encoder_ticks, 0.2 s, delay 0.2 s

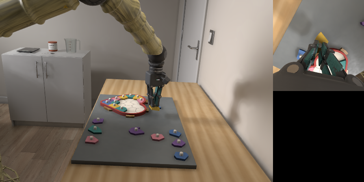R joints 122 37 31 89 -58 -56 -51, 826 -349 883, 0 1 -100, -98 18 0, 12. Torso joints 615. Base. Camera 163 -1203 1310, 52 79 -33, 84 -54 4
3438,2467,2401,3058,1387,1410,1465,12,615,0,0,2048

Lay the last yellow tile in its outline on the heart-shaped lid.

3512,2383,2268,3124,1501,1504,1977,0,616,0,0,2048
